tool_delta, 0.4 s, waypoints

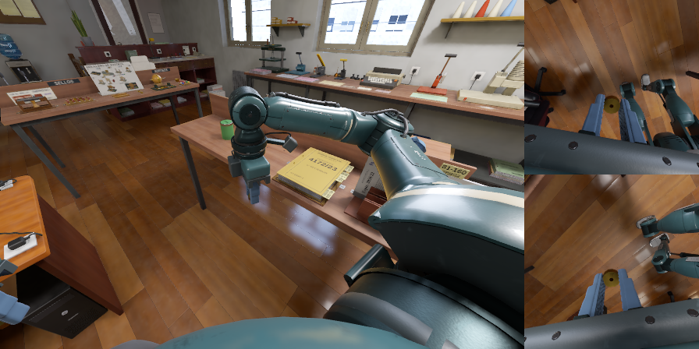R -23 310 316, 1 100 0, 36 -1 -93, 21. L -368 313 75, -1 100 0, 97 1 22, 22. Base. Head -35 38. Camera 510, 0 62 79, 100 0 0

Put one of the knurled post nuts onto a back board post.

R501500500500500501479 L500501499500500500478 B516508487
